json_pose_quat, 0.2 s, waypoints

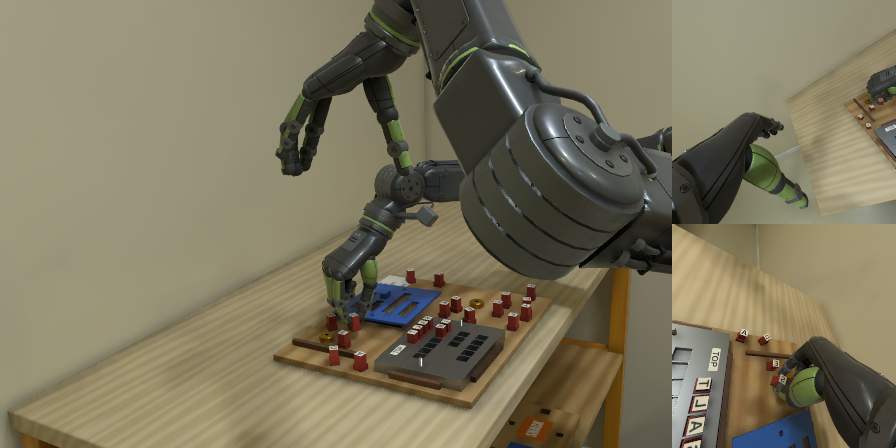R 576 -39 57, 0 0 -100, 60 80 0, 1, tips 15 35 124, 16 58 125, 6 44 70, -10 40 61, -21 40 55. L 443 254 369, 0 0 -100, -100 0 0, 96, tips 15 12 123, 21 -106 124, 4 -106 125, -13 -107 122, -28 -104 102. Base. Camera 147 936 515, 40 -87 -27, -91 -41 -5
{"right": {"position": [0.576, -0.039, 0.057], "rotation": [0.000, 0.317, 0.948, 0.000], "gripper": 0.001, "thumb": [0.015, 0.035, 0.124], "index": [0.016, 0.058, 0.125], "middle": [0.006, 0.044, 0.070], "ring": [-0.010, 0.040, 0.061], "little": [-0.021, 0.040, 0.055]}, "left": {"position": [0.443, 0.254, 0.369], "rotation": [0.001, 0.707, -0.707, -0.001], "gripper": 0.096, "thumb": [0.015, 0.012, 0.123], "index": [0.021, -0.106, 0.124], "middle": [0.004, -0.106, 0.125], "ring": [-0.013, -0.107, 0.122], "little": [-0.028, -0.104, 0.102]}, "base": [0.000, 0.000, 0.000]}

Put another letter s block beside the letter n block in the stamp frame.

{"right": {"position": [0.563, -0.039, 0.079], "rotation": [-0.006, 0.366, 0.930, 0.016], "gripper": 0.000, "thumb": [0.017, 0.046, 0.120], "index": [0.018, 0.048, 0.122], "middle": [0.006, 0.044, 0.067], "ring": [-0.010, 0.040, 0.058], "little": [-0.021, 0.040, 0.053]}, "left": {"position": [0.442, 0.254, 0.369]}}
